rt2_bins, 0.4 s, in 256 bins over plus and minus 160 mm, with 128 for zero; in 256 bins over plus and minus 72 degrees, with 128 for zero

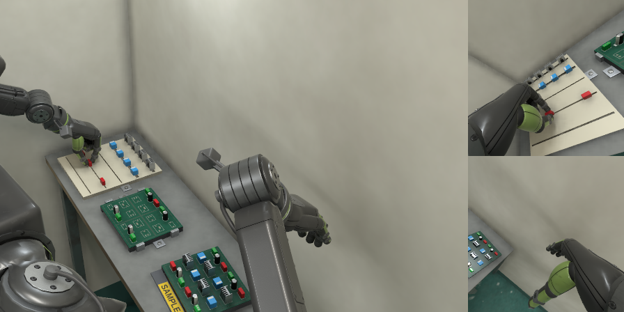R 411 -268 309, 0 0 -100, 100 0 0, 96, tips 15 -12 123, 21 106 124, 4 106 125, -13 107 122, -28 104 102. L 470 464 28, -1 -1 -100, -100 6 1, 0, tips 15 -38 124, 16 -56 125, 7 -44 71, -10 -40 64, -21 -39 57. Base. Camera -88 -646 940, 57 57 -59, 73 -68 6

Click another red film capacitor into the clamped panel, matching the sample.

0 128 128 128 128 128 128 0 128 128 128 128 128 128 128 128 128 128 128 128 128 128 128 128 128 128 128 128 128 254 128 128 128 128 128 128 128 128 125 128 128 125 128 128 126 128 128 128
